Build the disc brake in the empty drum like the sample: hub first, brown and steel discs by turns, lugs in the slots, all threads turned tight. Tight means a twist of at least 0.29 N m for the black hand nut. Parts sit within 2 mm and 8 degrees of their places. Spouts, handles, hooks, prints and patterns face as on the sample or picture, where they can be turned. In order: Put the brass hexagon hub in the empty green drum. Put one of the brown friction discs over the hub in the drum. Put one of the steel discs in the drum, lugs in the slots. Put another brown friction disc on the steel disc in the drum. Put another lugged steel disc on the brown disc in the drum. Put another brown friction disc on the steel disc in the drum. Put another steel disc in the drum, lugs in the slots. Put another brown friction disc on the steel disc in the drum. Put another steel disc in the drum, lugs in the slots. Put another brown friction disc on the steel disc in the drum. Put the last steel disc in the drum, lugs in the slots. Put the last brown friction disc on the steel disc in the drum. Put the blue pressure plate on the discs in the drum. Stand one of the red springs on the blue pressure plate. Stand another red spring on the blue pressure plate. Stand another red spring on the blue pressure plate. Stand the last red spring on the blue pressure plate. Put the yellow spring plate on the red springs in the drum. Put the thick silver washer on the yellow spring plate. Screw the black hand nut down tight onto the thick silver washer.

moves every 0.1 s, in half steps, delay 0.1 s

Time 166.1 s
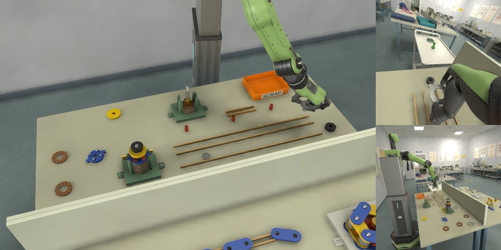C546 R603708471505597524593505464032t515515610i516578608m507545564r490542557e541600482

R480478542506460495500
R480478542506462495500
R480480540506464495500
R479480536506468495500
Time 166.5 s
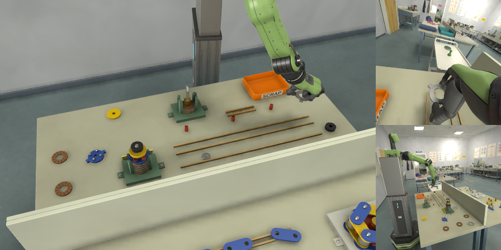C546 R599704480500596528600503491032t515515610i516578608m507545564r490542557e542595480

R483484530506476497500
R488488521504484498500
R493492513502490498500
R498496504502496500500
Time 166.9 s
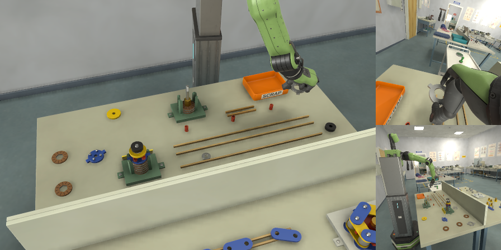C546 R595701486497595531600500510032t515515610i516578608m507545564r490542557e543592479

hold
hold
hold
B498500493
